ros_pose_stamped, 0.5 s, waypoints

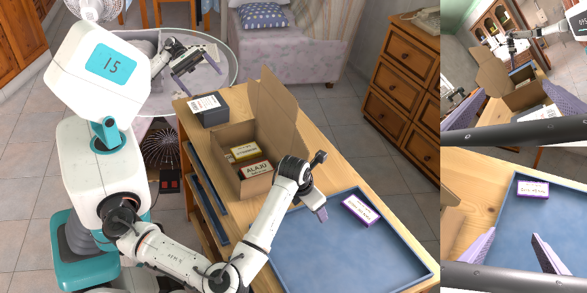R 565 -326 952, 43 9 -90, 16 -99 -2, 81. L 456 267 1027, 14 -99 -7, -91 -10 -40, 128. Base. Camera 66 -832 1856, 27 65 -71, 92 -38 0
right_pose: {position: {x: 0.5655, y: -0.3261, z: 0.9518}, orientation: {x: -0.971, y: -0.078, z: -0.224, w: 0.026}}
right_gripper: {position: 0.0812}
left_pose: {position: {x: 0.4563, y: 0.2672, z: 1.0275}, orientation: {x: 0.441, y: -0.584, z: 0.596, w: 0.331}}
left_gripper: {position: 0.1280}
base: {forward: 0.0000, left: 0.0000, turn_left: 0.000}

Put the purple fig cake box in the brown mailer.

right_pose: {position: {x: 0.7415, y: -0.3461, z: 0.9252}, orientation: {x: -0.959, y: -0.108, z: -0.259, w: 0.029}}
left_pose: {position: {x: 0.4563, y: 0.2674, z: 1.0274}, orientation: {x: 0.441, y: -0.584, z: 0.596, w: 0.331}}
base: {forward: -0.0001, left: 0.0001, turn_left: 0.000}
